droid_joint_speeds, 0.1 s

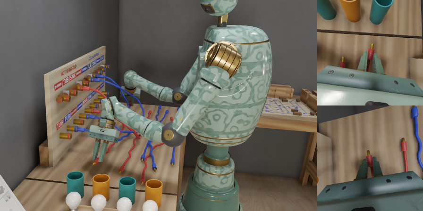R joints 28 -4 17 85 -2 -110 99, 492 -407 871, 10 -50 -86, -99 -11 -5, 15. L joints 29 10 -26 86 42 -140 151, 484 269 865, 11 49 -86, 98 -17 2, 15. Torso joints 394. Base. Camera 165 1324 1460, 9 -94 -32, -99 -11 6

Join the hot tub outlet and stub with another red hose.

[-0.73, -0.15, 0.04, 1.27, 0.27, -0.15, -0.41, 1.00, -0.86, -0.26, 0.39, 1.21, -0.61, -0.18, -0.48, 1.00, -0.001, 0.000, 0.000, 0.00]
